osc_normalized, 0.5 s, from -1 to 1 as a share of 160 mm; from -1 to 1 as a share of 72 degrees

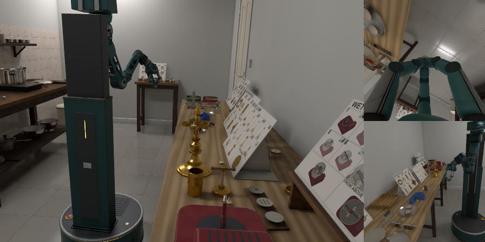R 480 -232 261, 32 -19 -93, 3 98 -19, 1, tips 0 -7 152, 6 4 151, -10 6 152. Base. Camera -1499 -688 535, 96 12 -26, 13 -99 4

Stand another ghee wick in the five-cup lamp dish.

[0.002, -0.007, 0.000, 0.000, 0.000, 0.000, 1.00, 0.000, 0.000, 0.000, 0.000, 0.000, 0.000, 0.000, 0.000, 0.000, -0.815, 0.094, -0.192]
